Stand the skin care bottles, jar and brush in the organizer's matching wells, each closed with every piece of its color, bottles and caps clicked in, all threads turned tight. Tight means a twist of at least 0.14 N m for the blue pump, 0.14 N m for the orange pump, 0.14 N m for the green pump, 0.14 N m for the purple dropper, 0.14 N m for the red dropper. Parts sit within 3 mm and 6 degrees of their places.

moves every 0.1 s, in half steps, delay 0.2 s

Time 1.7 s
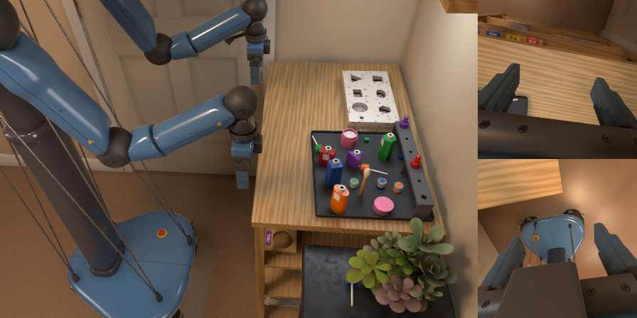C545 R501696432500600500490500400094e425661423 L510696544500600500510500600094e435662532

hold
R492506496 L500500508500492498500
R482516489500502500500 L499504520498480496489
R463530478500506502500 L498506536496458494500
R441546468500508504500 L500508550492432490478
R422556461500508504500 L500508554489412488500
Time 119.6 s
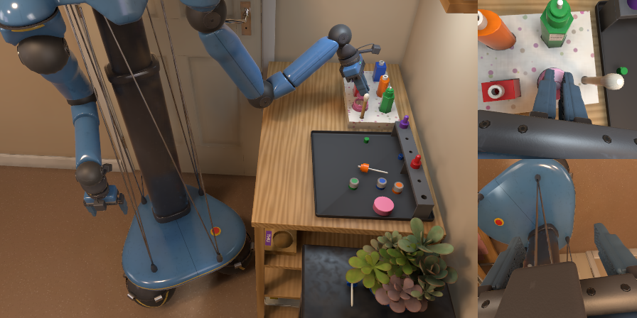C545 R383772458496599513400497492094e363699525 L606722546547587483466500406011e512708532

hold
hold
L500506498
L500514498500500502500
L498518498
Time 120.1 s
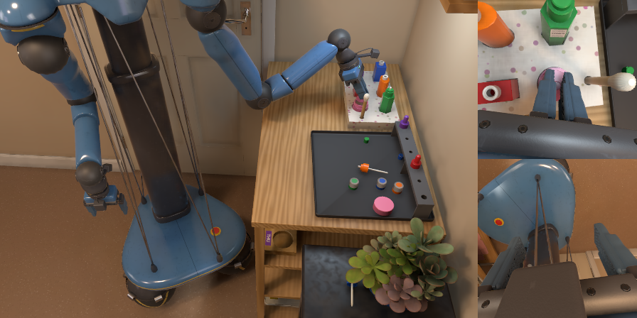C545 R383772458496599513400497492094e363699525 L606724546547586483466500406011e511709532

L500518500
L500516500
L500514500
hold
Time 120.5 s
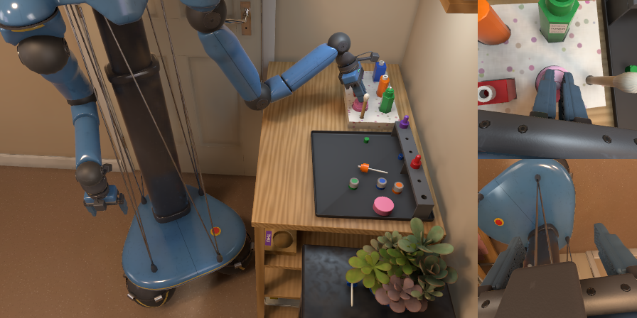C545 R383772458496599513400497492094e363699525 L606729546547587483466500406011e510709531

hold
L500502500
hold
L500502500500500500505
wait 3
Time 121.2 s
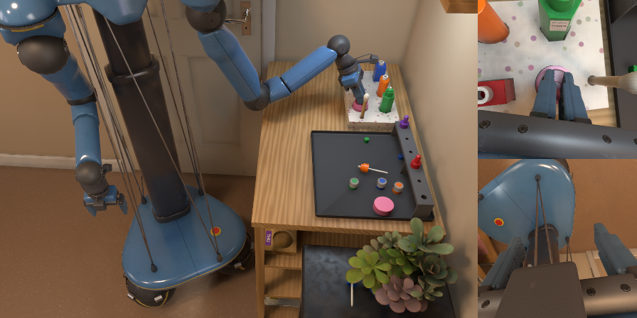C545 R383772458496599513400497492094e363699525 L606730546547587483466500406011e510710531

hold
hold
L496490502
L490478504
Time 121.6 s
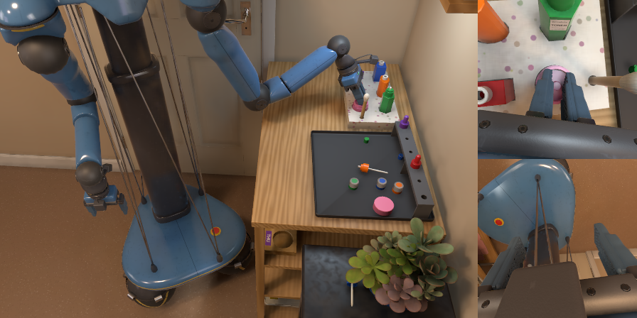C545 R383772458496599513400497492094e363699525 L606730546547587483466500406016e510710531

L482460503502502498500
L474438501504510492500
L473426485508516490500
L476424459510520492500
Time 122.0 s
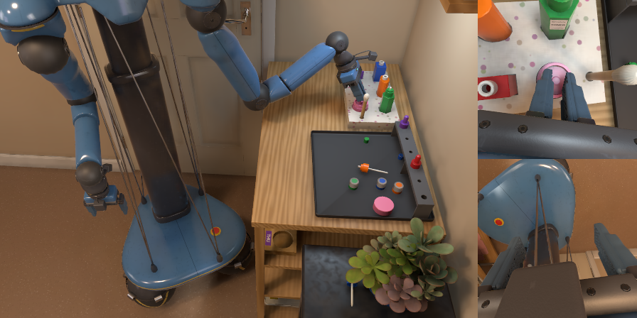C545 R383772458496599513400497492094e363699525 L603723547548586483464501407016e509710531

L487434429510528494514
L500452404510536496500
L511470384510542498529
L519484373510548498500
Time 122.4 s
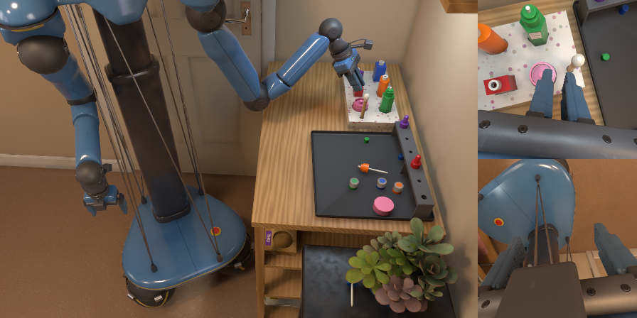C545 R383772458496599513400497492094e363699525 L599708536550585481448511415016e512709528

L523494371508552500540
L523498371506556502528
L522500369504558502523
L522504369504558504500
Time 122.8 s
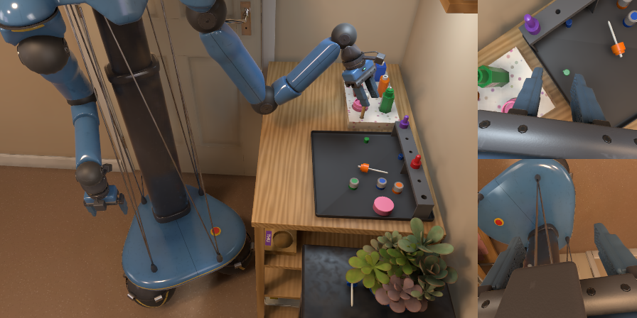C545 R383772458496599513400497492094e363699525 L603705507541586470421517441053e520706520

L520510369502560506500
L515520371498558506500
L509534376496554506500
L503550382496552508500
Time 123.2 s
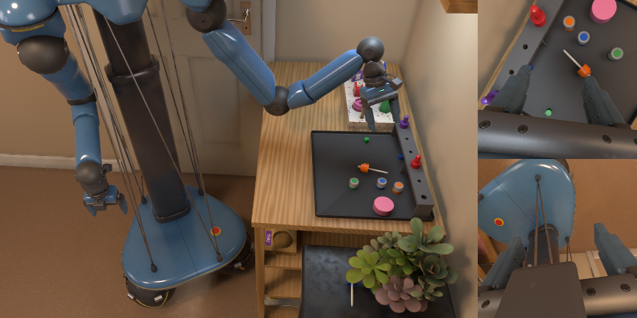C545 R383772458496599513400497492094e363699525 L607706482523588459404515477069e528700513

L495564392496546510500
L488578403496540510500
L485582421496530510500
L484574441497520512500
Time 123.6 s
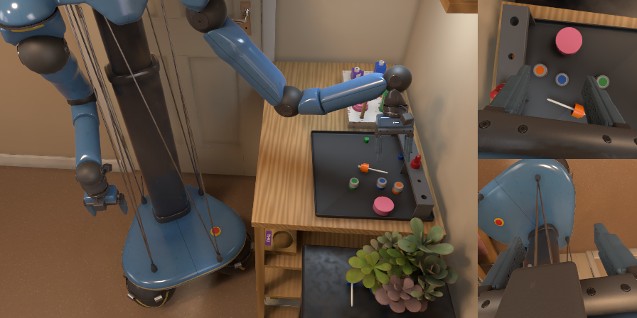C545 R383772458496599513400497492094e363699525 L607717455500588452402509516069e535694503

L488560461500514510500
L493540478
L494524490502502502500
hold
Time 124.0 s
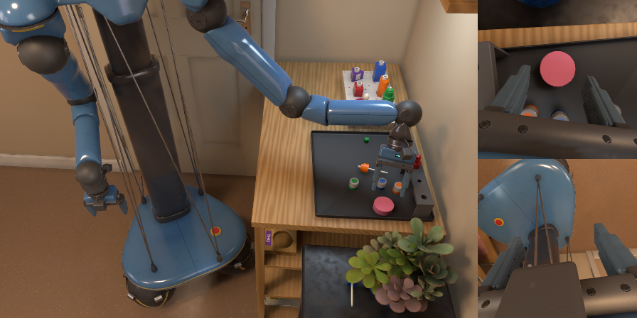C545 R383772458496599513400497492094e363699525 L604733441483586453406501534069e538689496

L500500500
hold
hold
L498512494498498500500
